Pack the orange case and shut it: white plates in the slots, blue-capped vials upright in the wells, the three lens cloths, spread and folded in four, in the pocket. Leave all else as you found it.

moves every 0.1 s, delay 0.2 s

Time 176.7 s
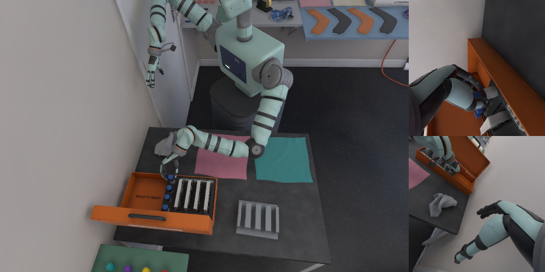C554 R425688471500600500458500409081t513490603i518589604m503590605e441626564 L443736363506571430600499508017t512476604i518448605m503447605e534718385

L501503500
L501503501
L501502501
hold
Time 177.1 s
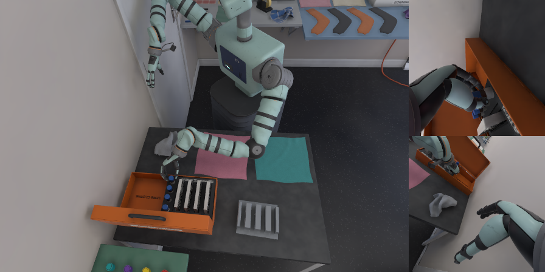C554 R425688471500600500458500409081t513490603i518589604m503590605e441626564 L443738363506571430600499508017t512476604i518448605m503447605e535718386

L501499500
hold
L501499501
hold
hold
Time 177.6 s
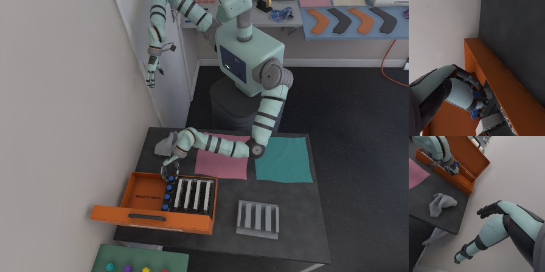C554 R425688471500600500458500409081t513490603i518589604m503590605e441626564 L443738363506571430600499508017t512476604i518448605m503447605e535718386

L501498500t500496499i500502499m501502499
Lt501500500i500501500m500501500
Lt500501500i500499500m500499500
Lt500501500i500498500m499498500
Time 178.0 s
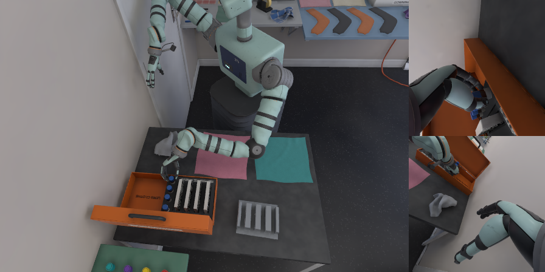C554 R425688471500600500458500409081t513490603i518589604m503590605e441626564 L443738363506571430600499508018t512477604i518447605m503446605e535718386

Lt500502500i500497500m500497500
Lt500503500i500497500m500497500
Lt500503500i500496500m500496500
Li500496500m500497500
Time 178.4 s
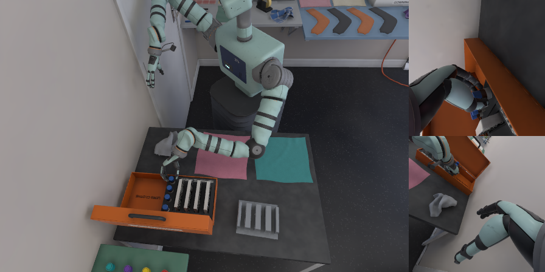C554 R425688471500600500458500409081t513490603i518589604m503590605e441626564 L443738363506571430600499508023t512479605i518445605m503444605e535718386

Lm501498500
hold
hold
hold
L501494503
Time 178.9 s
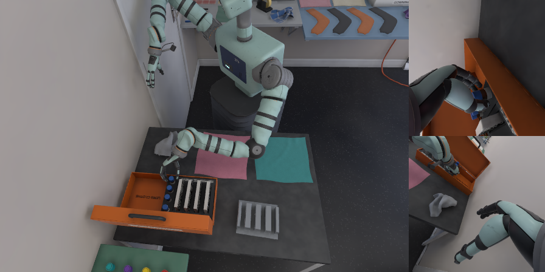C554 R425688471500600500458500409081t513490603i518589604m503590605e441626564 L443738363506571430600499508028t512481605i518441605m503441605e535718386

L502488506
L503483508
L504479510
L505481509504497501500
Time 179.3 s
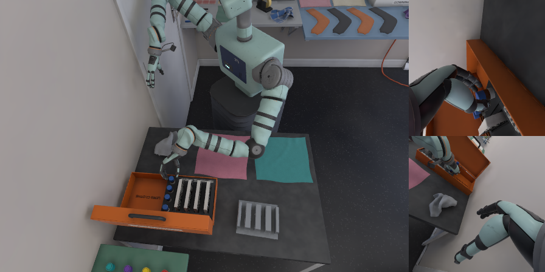C554 R425688471500600500458500409081t513490603i518589604m503590605e441626564 L443734365506571430600499507028t512481605i518441605m504441605e534718386

L505485507508494502500e493500503
L506486507510493502500
L508485508511492502500
L509484508511492503500
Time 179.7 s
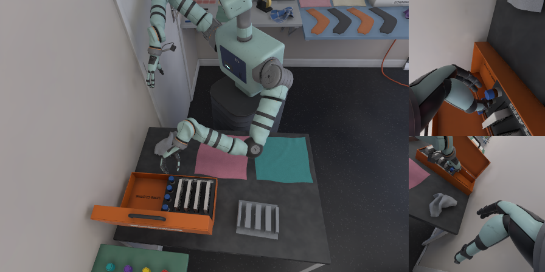C554 R425689471500600500458500409081t513490603i518589604m503590605e441626564 L445728369509578438599500514028t512481605i518441605m504441605e532719388

L509484508510492503500
L508486508510492502500
L507488506509493501500
L506490505506495501500
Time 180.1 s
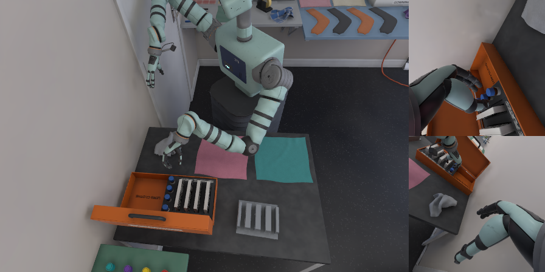C554 R425688471500600500458500409081t513490603i518589604m503590605e441626564 L449722373512587453597501526028t512481605i518441605m504441605e528721392

L504493503504497501500
L503496502
L502498501500499500500
hold
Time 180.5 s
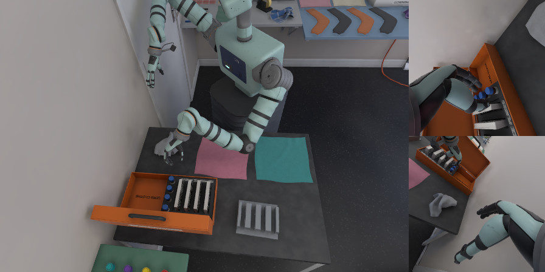C554 R425689471500600500458500409081t513490603i518589604m503590605e441626564 L450719375513591460595500531028t512481605i518441605m504441605e526722395

hold
hold
B497501506
B493503515
B488506526
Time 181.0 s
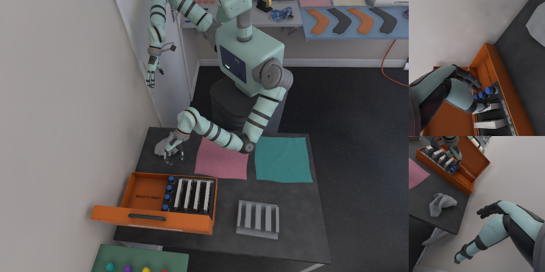C554 R425689471500600500459500409081t513490603i518589604m503590605e441626564 L451720375513590460595500531028t512481605i518441605m504441605e527722395

B483508537
B479510546
B475511555
B471512563
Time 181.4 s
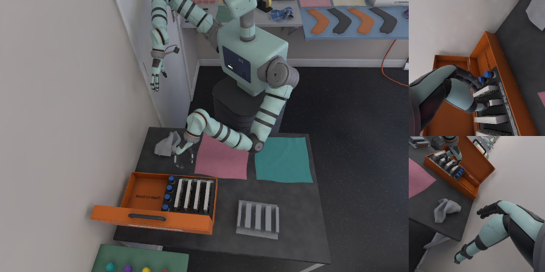C554 R435689462500600500467500406081t513490603i518589604m503590605e442626554 L469720368517590461592500540028t512481605i518441605m504441605e546722396

B468514569
B466515573
B464515576
B463515578
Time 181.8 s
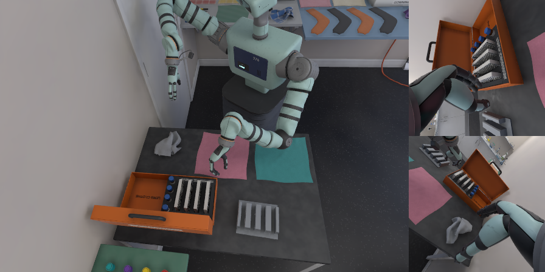C554 R457689446500600500486500401081t513490603i518589604m503590605e447626537 L509720361524590465582500557028t512481605i518441605m504441605e581722403

B464515578
B465514576
B466514572
B468514568
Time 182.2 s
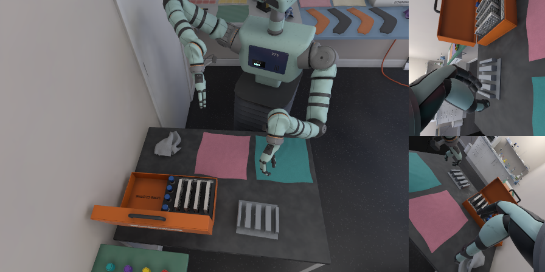C554 R485688434500600500507500400081t513490603i518589604m503590605e454626523 L554720361531591471568500573028t512481605i518441605m504441605e610722415

B471512562
B475511554
B479509545
B484507535
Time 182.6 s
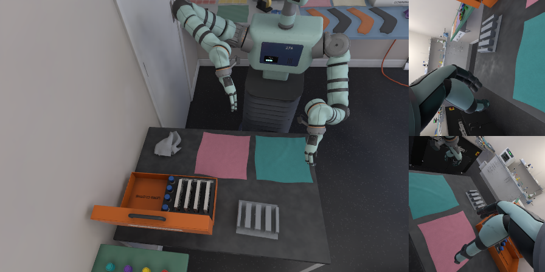C554 R517688428500600500530500405081t513490603i518589604m503590605e467626506 L601720373537591479550500587028t512481605i518441605m504441605e645722440

B488506526
B493503515
hold
hold
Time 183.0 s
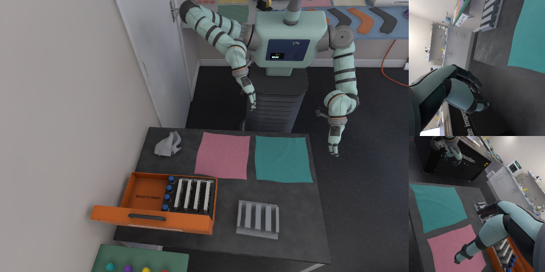C554 R531688427500600500539500408081t513490603i518589604m503590605e473626501 L619720381539591483541500591028t512481605i518441605m504441605e655722451

hold
hold
hold
hold
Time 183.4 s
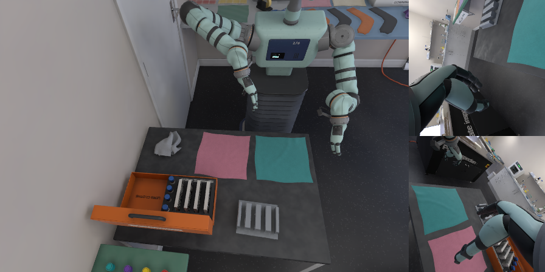C554 R531689427500600500540500408081t513490603i518589604m503590605e473626501 L619720381539590483540500591028t512481605i518441605m504441605e655722451

R500498501
R497498501499500501500
R494497501499500502500
R491495501498500503500e500497505
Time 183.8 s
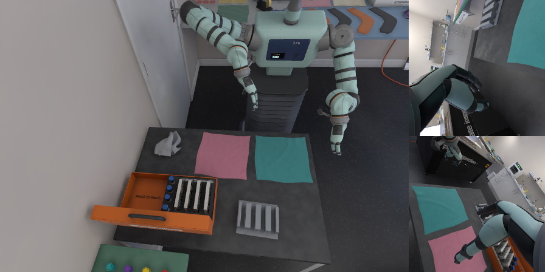C554 R531688427500600500540500408081t513490603i518589604m503590605e472626502 L620720381539590483540500591028t512481605i518441605m504441605e655722451

R487493502497501505500e500495508
R484492503497501506500e499496510
R481491503497501507500e498498511
R478490503497501508500e497498513
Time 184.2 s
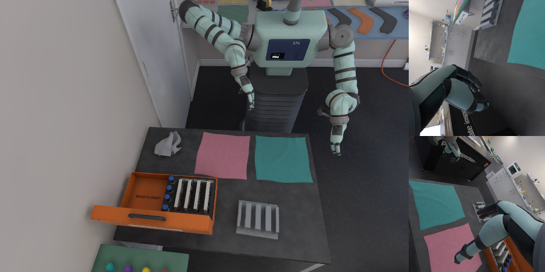C554 R526687427495600497539499408081t513490603i518589604m503590605e472626504 L619720381539590483541500591028t512481605i518441605m504441605e655722451

R476489504496501508500e497498515
R474488506496501508500e495500517
R473488507496501509500e494502518
R473489508496501509500e495503517
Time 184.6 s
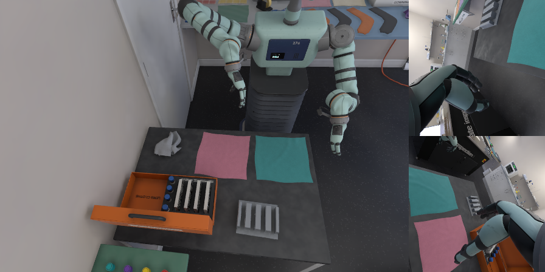C554 R515683429483598491538498408081t513490603i518589604m503590605e469626513 L619720381539590483541500591028t512481605i518441605m504441605e655722451

R473490508497500509500e494505517
R474491509497499509500e493508516
R477493509498499509500e492510514
R480495509499498509500e492511511
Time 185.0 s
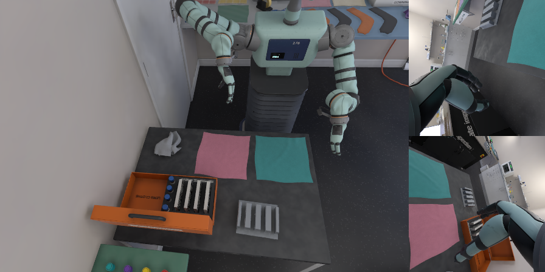C554 R502679432471595486538498408081t513490603i518589604m503590605e465630522 L619720381539590483541500591028t512481605i518441605m504441605e655722451

R484497509499496508500e491513509
R489498508499494508500e491515506
R493500506500493509500e491516501
R498502504500491509500e491518495
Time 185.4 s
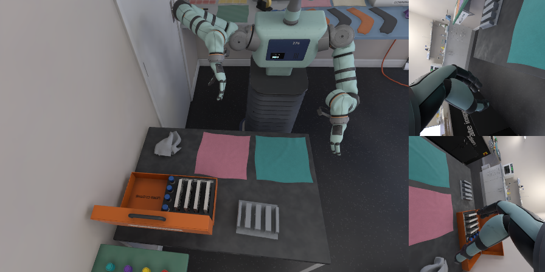C554 R494677434462591482542500409081t513490603i518589604m503590605e461635525 L619719381539590483541500591028t512481605i518441605m504441605e655722451

R504502502500489510500e490519490
R509502500501487511500e491519483
R513501499501486513500e493516478
R517499497501484514500e496511475
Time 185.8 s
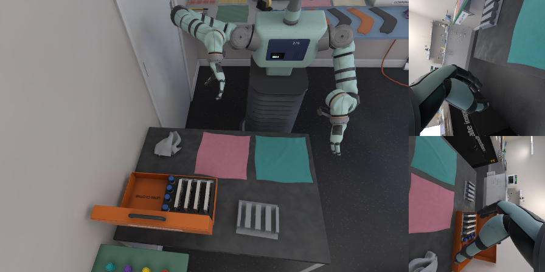C554 R493678435453585476554506416081t513490603i518589604m503590605e458641524 L619719381539590483541500591028t512481605i518441605m504441605e655722451

R520497496500483516500e499506473
R522494496500483518500e502499472
R523492496499486517500e504494472
R524492491495500502500
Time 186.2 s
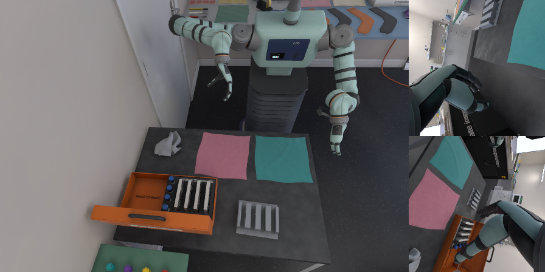C554 R500678433442572463571523433081t513490603i518589604m503590605e456646511 L619720381539590483540500591028t512481605i518441605m504441605e655722451

R527494484490516481500
R528495480488523469500e506510469
R530494479488524466500e505514468
R530493480489523464500e507514470
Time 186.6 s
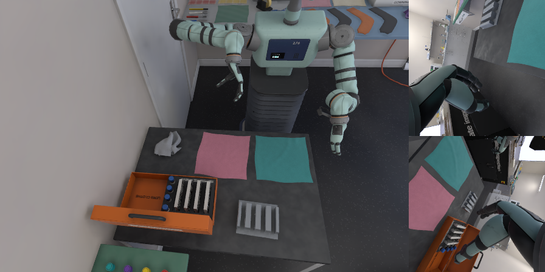C554 R511676427444573461566511426081t513490603i518589604m503590605e458646498 L620720381539590483540500591028t512481605i518441605m504441605e655722451

R530492481489521463500e505517474
R529490483490519462500e507517476
R526500483494517466500e509523474
R521527481502515477500e513537466
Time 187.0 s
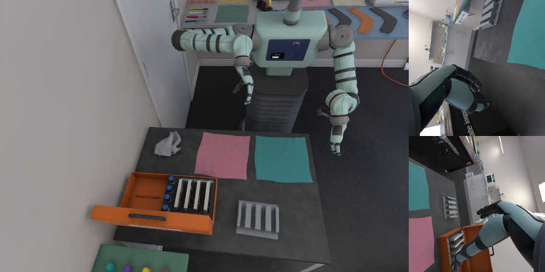C554 R525674418476589461532470410081t513490603i518589604m503590605e461652486 L620720381539590483540500591028t512481605i518441605m504441605e655722451

R518551482509512487500e519549463
R518564492512508494500e519554471
R519568505512503499500e518558481
R518563514511500500500e516557491
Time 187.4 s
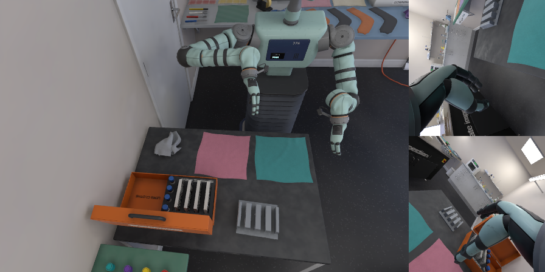C554 R533685410496594467504468405081t513490603i518589604m503590605e466665475 L619719381539590483541500591028t512481605i518441605m504441605e655722451

R517555517510500499500e516552497
R516547518509501499500e516546501
R514539517508501499500e515540504
R512531515507500499500e513533506
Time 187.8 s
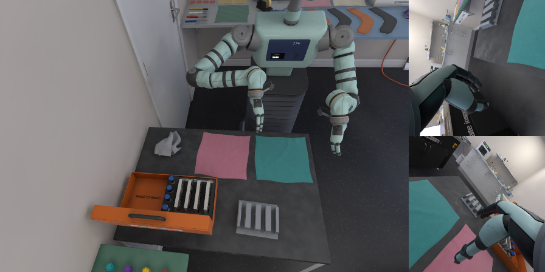C554 R542716416498599486500486401081t513490603i518589604m503590605e475694470 L620720381539590483540500591028t512481605i518441605m504441605e655722451

R510524513505500499500e510526506
R508516511504501499500e508519505
R505510508e506513503
R503504505e503506502
